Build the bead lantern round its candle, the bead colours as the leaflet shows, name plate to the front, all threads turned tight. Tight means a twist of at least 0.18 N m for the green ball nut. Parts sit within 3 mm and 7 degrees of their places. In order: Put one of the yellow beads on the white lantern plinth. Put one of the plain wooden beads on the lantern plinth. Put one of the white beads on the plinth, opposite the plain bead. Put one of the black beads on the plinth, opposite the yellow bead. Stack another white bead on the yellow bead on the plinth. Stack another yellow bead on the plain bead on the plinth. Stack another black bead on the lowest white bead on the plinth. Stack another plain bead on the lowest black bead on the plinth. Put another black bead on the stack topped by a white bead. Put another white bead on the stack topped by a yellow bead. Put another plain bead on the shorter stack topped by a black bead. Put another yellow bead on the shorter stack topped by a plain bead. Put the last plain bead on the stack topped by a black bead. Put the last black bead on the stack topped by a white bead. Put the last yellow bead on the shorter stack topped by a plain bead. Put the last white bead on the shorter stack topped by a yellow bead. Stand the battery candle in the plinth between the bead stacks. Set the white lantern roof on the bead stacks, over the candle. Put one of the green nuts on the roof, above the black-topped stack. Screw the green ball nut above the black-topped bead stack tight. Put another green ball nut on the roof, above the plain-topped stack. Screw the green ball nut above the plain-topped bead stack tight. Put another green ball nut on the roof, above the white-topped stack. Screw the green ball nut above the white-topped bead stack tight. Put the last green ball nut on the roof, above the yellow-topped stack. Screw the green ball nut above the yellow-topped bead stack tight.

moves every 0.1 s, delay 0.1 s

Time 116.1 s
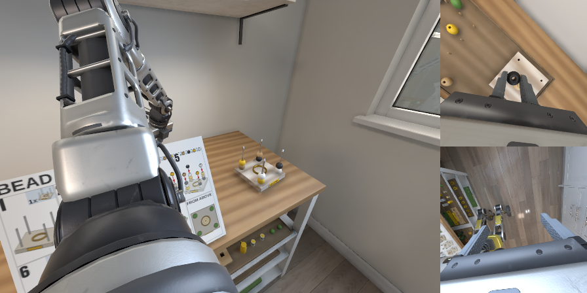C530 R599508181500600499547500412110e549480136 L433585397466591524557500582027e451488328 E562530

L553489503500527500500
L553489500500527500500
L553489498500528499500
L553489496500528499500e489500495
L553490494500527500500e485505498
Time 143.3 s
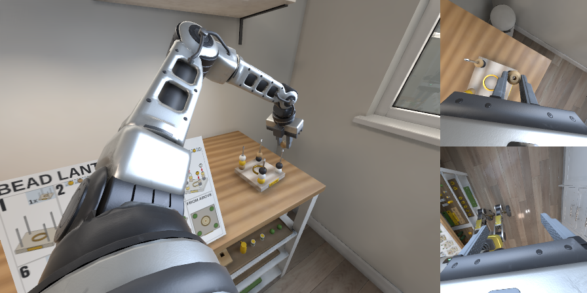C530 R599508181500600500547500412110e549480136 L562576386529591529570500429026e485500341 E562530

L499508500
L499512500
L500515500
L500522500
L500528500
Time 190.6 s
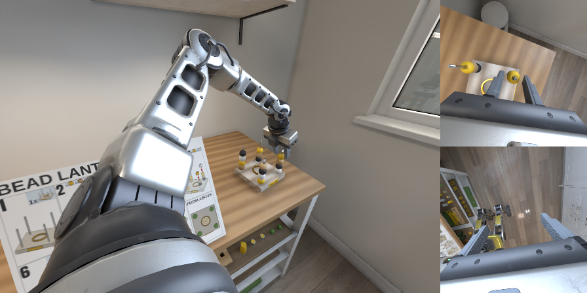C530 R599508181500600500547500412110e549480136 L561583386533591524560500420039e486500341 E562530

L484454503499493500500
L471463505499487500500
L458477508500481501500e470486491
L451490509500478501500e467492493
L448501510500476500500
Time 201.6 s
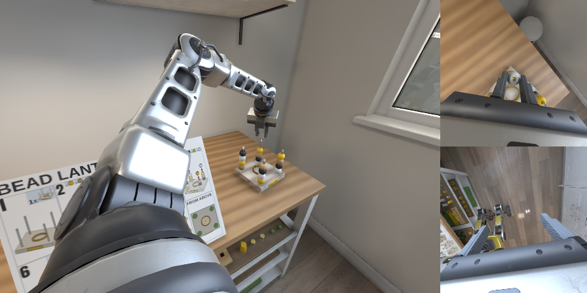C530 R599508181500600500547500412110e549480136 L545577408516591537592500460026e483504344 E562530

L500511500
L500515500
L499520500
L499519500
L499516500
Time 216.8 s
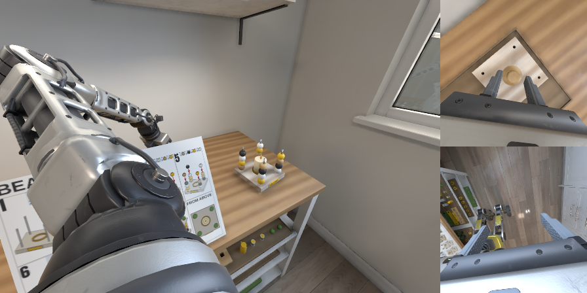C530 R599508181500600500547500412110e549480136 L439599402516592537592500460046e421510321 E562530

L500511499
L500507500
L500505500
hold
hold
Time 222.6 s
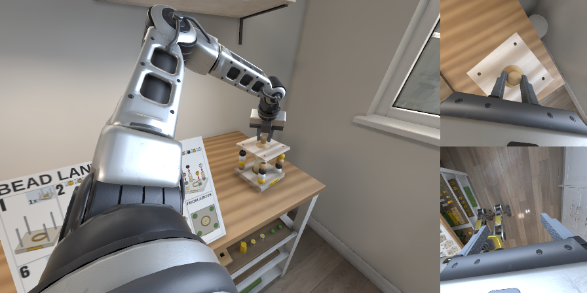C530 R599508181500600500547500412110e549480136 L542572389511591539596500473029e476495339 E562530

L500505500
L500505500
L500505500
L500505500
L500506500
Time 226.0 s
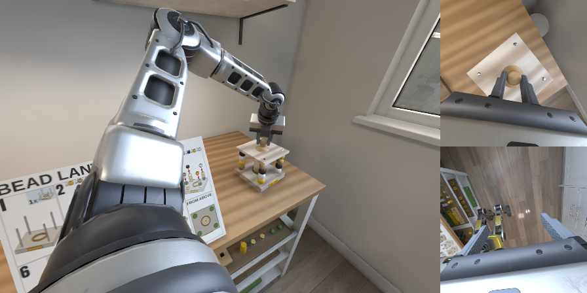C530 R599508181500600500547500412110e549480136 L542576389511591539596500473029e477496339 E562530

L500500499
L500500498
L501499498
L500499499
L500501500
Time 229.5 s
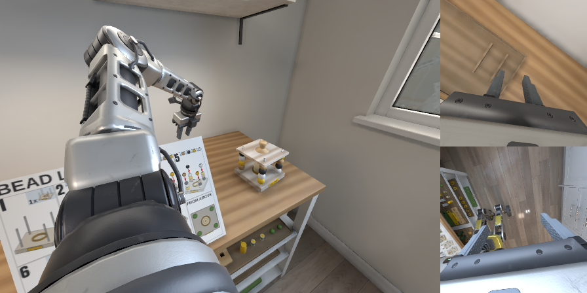C530 R599508181500600500547500412110e549480136 L451581413466591523559502581039e447502337 E562530

L448508490501486500500
L448507488500487501500
L449507486500488501500
L450508483500489500500
L450507480500490500500
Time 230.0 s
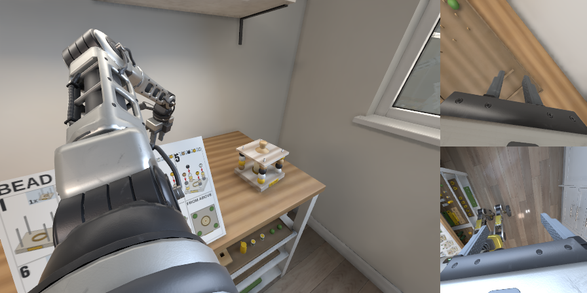C530 R599508181500600500547500412110e549480136 L425586407462591515539501592039e442503335 E562530

L451507478500491501500
L452507477500492501500
L452507475500492500500
L453506474500492500500
L454506474500493500500e483505490
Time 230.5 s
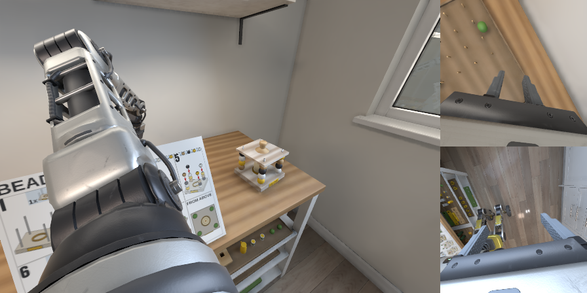C530 R599508181500600500547500412110e549480136 L397590395460591508522501597039e434503330 E562530

L453507474500493501500e482508490
L453508473500493501500
L456507475499493500500
L460507477499493500500
L469513482500495500500
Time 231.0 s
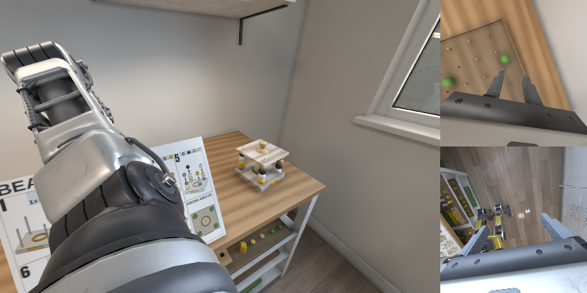C530 R599508181500600500547500412110e549480136 L371594381459591503509501600039e425508325 E562530

L480519489
L491519495500499501500
L497514498
L500507500
hold
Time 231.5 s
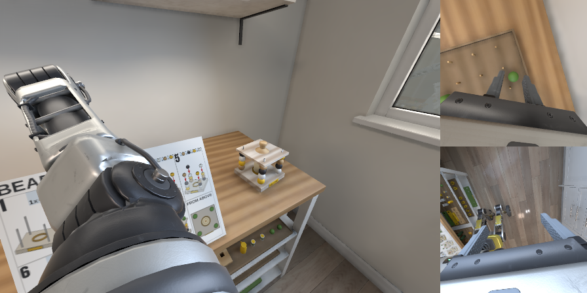C530 R599508181500600500547500412110e549480136 L361602375459591500504501600039e422516325 E562530

L500500500
hold
hold
L500504500
L500508501501500500500
L500514501
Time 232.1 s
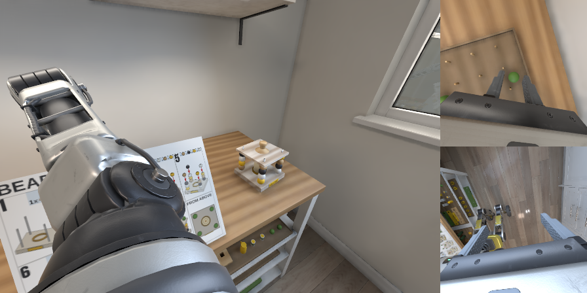C530 R599508181500600500547500412110e549480136 L362604375459591501504501600039e422517325 E562530

L500517501
L500516502
L500511501
L500507500
L500504499500500500473
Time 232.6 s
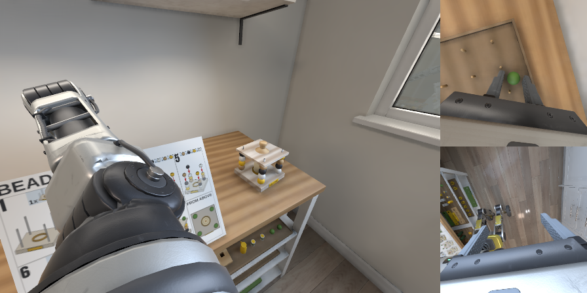C530 R599508181500600500547500412110e549480136 L362612375459591501504500600039e422522327 E562530

L500502500
hold
hold
hold
L500494500
L501486500
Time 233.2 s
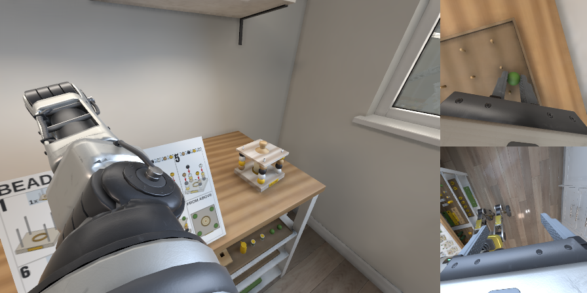C530 R599508181500600500547500412110e549480136 L362612375459591501504500600026e422522327 E562530

L505476501500502500500
L512470503500504500500e501473490
L525473507500509500500
L539481511500514499500
L547486514500517499500
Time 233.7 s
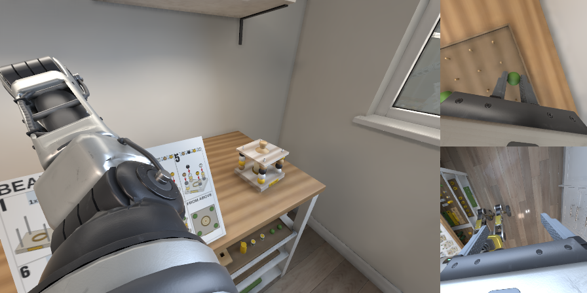C530 R599508181500600500547500412110e549480136 L370599378459591506514500599026e425507323 E562530

L549487514500518500500
L550487514500518500500
L551488514500518499500e511481495
L551488514500519499500e509484494
L550488514500519499500e509486495
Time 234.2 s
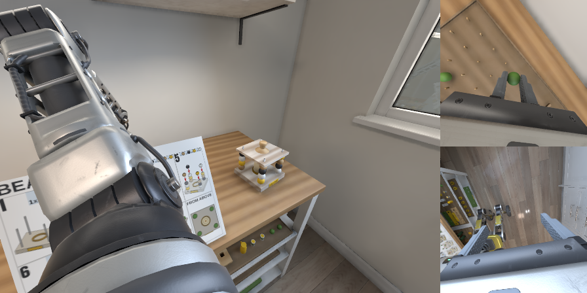C530 R599508181500600499547500412110e549480136 L398592385464591519547500588026e433494321 E562530

L550488513500519499500
L550488512500520500500
L551488511500520500500
L552488510500521499500
L552489508500522499500
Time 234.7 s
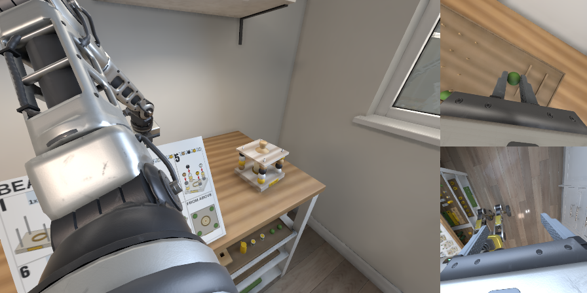C530 R599508181500600500547500412110e549480136 L426584392473591531577500564026e438488319 E562530

L552489507500522500500
L552489507500523500500e497501499
L552490506499524499500e494504500
L553490504500525499500e496505502
L553491503500525499500e497506504
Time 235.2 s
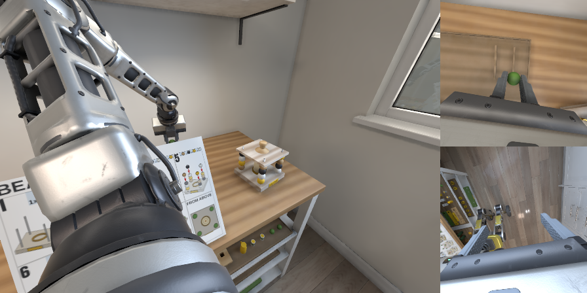C530 R599508181500600500547500412110e549480136 L452579396488591539596500529026e438487319 E562530

L553491502500526500500
L553491501500527500500
L553491499500527499500
L553491498500527499500
L553492497500528500500
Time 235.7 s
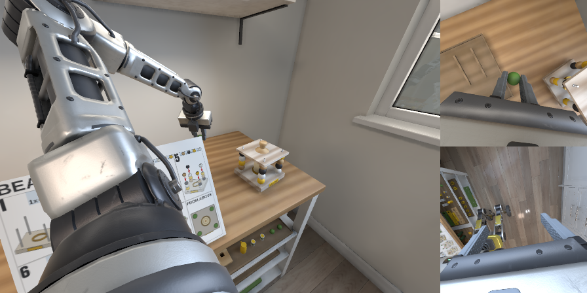C530 R599508181500600500547500412110e549480136 L482574396509591540598500479026e437492323 E562530

L553493495500529500500
L551493494500529499500
L548494494500528499500
L543495494500525500500
L536497495500521500500
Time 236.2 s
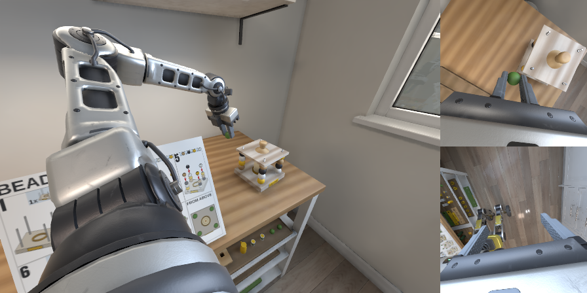C530 R599508181500600500547500412110e549480136 L513569393529591528569500428026e441506336 E562530

L525506496500514499500
L515514498500509499500
L507514499
L502511500500501500500
hold
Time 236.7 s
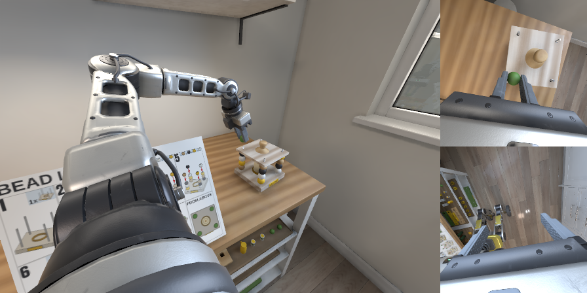C530 R599508181500600500547500412110e549480136 L523573392535591521553500415026e444512340 E562530

hold
L500500500
hold
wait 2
L500502499
L500504499
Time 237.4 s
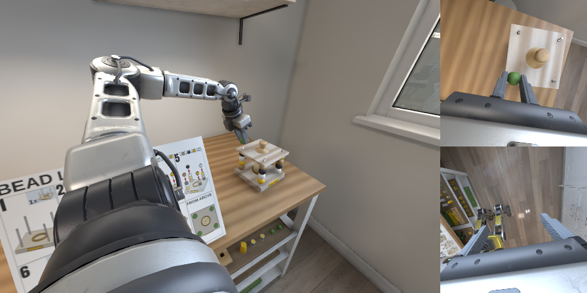C530 R599508181500600500547500412110e549480136 L523575392535591521553500415026e445513341 E562530

L501504500
L501504500
L500505500
L500505500
L500505500
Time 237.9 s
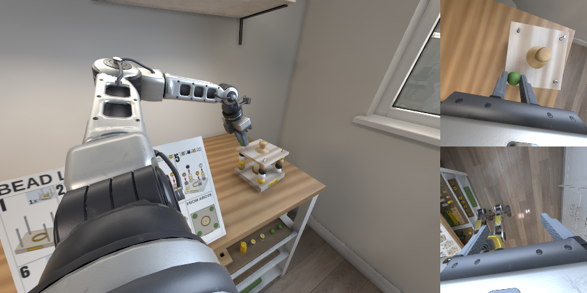C530 R599508181500600500547500412110e549480136 L523578392535591521553500415026e445514341 E562530

L500505500
L500505499
L500505500
L500506500
L499505500
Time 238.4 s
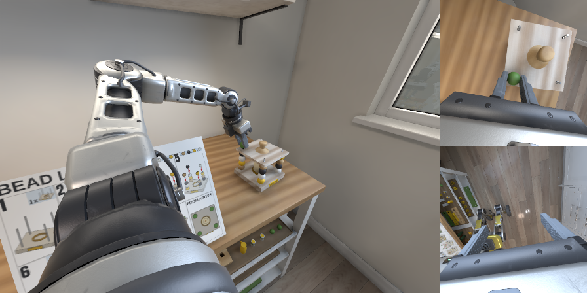C530 R599508181500600500547500412110e549480136 L523580392535591521553500415026e445514342 E562530

hold
hold
hold
L499502500500505500500
L499502499500511501500
L499502499500515501500
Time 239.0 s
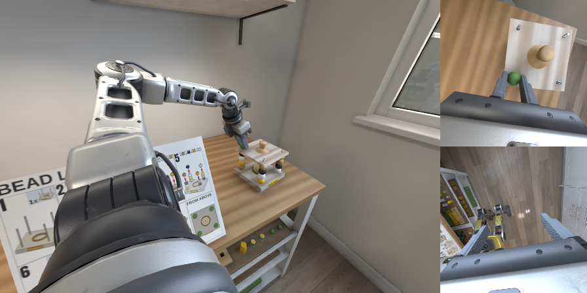C530 R599508181500600500547500412110e549480136 L523580392536591521550500414026e444515342 E562530

L499502499500518501500
L499502499500519501500
L499502499500519500500
L499502499500519500500
L499502499500518501500
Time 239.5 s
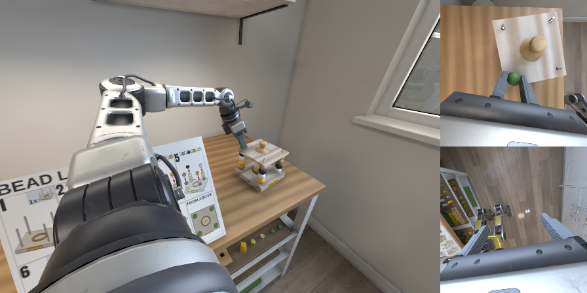C530 R599508181500600500547500412110e549480136 L523580391540591508520500402026e444523343 E562530

L499502499500515501500
L499502499500511501500
L499502499500506501500
L499502500500503500514
hold
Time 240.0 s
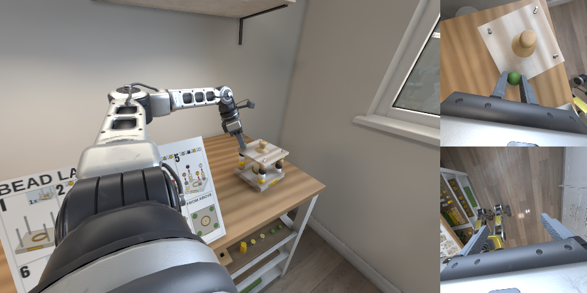C530 R599508181500600500547500412110e549480136 L523580391541591499497500400026e446527345 E562530

hold
hold
L501499500500499501500
L500500500500496504500
L499500500500493508500
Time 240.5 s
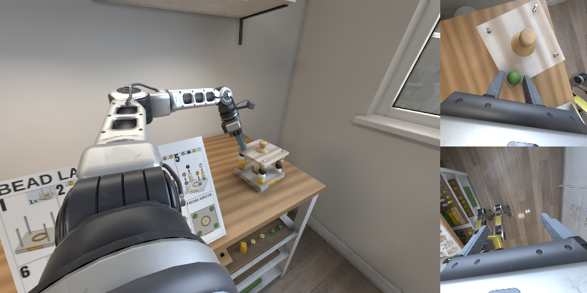C530 R599508181500600500547500412110e549480136 L523581391541591498496500400040e446527345 E562530

L499499500500490511500
L500500500499488512500
L499501500498488512500
L499500501498488513500
L499500500498488513500
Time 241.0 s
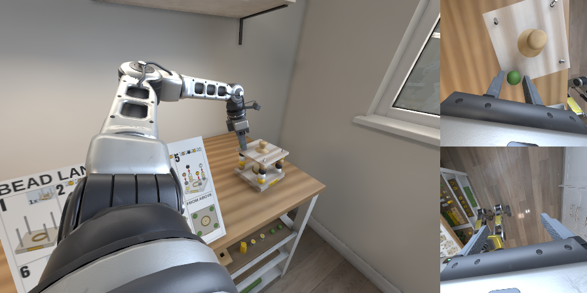C530 R599508181500600500547500412110e549480136 L523581391521598503515500401040e456514345 E562530

L500500499497488512500
L500500500497490510500
L500500500498493507500
hold
L500500500500499501500
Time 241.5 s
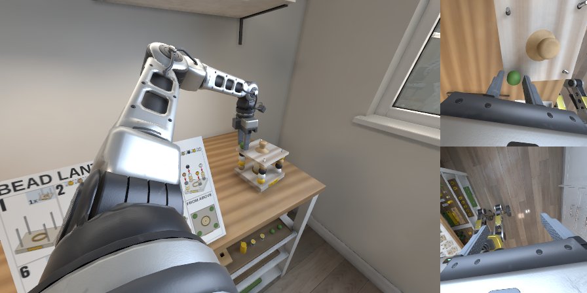C530 R599508181500600500547500412110e549480136 L523581391501600500534500406040e470507345 E562530

hold
hold
L499500500500478500496
L499500500500455500500
L500499500500447500500
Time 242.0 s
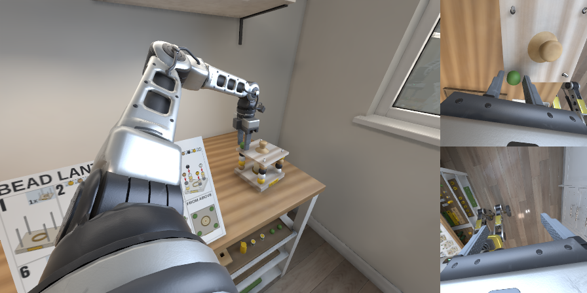C530 R599508181500600500547500412110e549480136 L523581391500600500548500412037e471506345 E562530

L500499501500447500500
L500500500500447500500
L500500500500447500500
L500500500500447500500
L500500500501447500500
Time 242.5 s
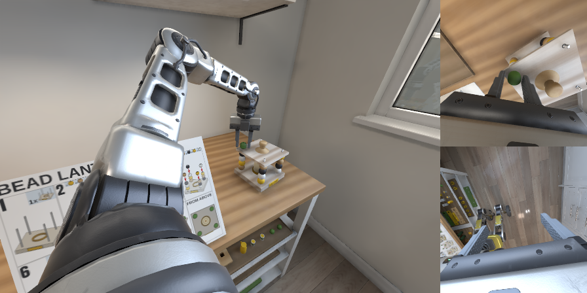C530 R599508181500600500547500412110e549480136 L523581391500600500600500494036e475501343 E562530

L500500500500447500500
L500500500500447500500
L500500500500447501500e508496497
L500500500500449500500e504499499
L500500500500458500500e499500500
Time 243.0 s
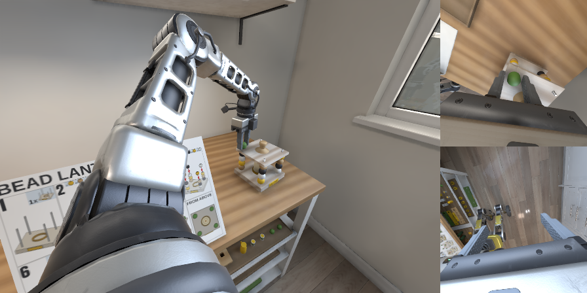C530 R599508181500600500547500412110e549480136 L523581391500600500549500587036e481497340 E562530

L500500500500470500500
L500501500500484500500
L500500500500495500476
hold
L500500500
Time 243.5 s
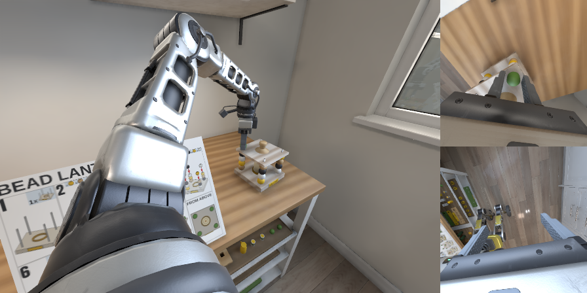C530 R599508181500600500547500412110e549480136 L523581391500600500512500599032e481497340 E562530

hold
L500500500500504500500
L500500500500523500500
L500500500500543500500
L500500499500552500500
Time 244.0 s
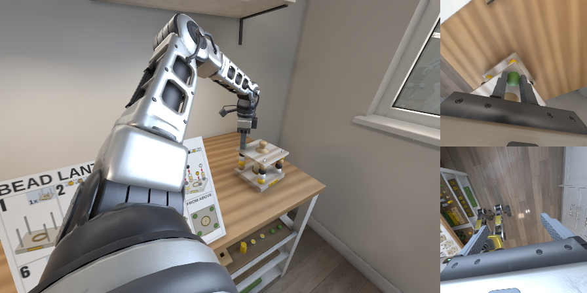C530 R599508181500600500547500412110e549480136 L523581391500600500527500596026e480497340 E562530

L500500499500554500500
L500500499500554500500
L500500499499553500500
L500500499499553500500
L500500499500554500500
